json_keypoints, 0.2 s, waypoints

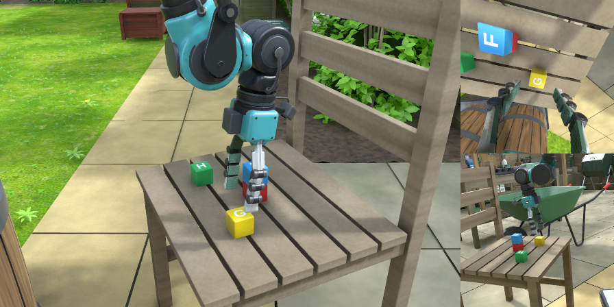R 405 518 517, -5 -15 -99, 94 -34 0, 72. Camera 860 65 920, -65 61 -45, 69 72 -2
{"arm": {"points": [411.2, 536.2, 635.5, 361.9, 534.0, 516.9, 448.2, 502.7, 517.2]}}

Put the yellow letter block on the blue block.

{"arm": {"points": [410.1, 536.7, 596.7, 360.7, 534.5, 478.1, 447.0, 503.1, 478.3]}}
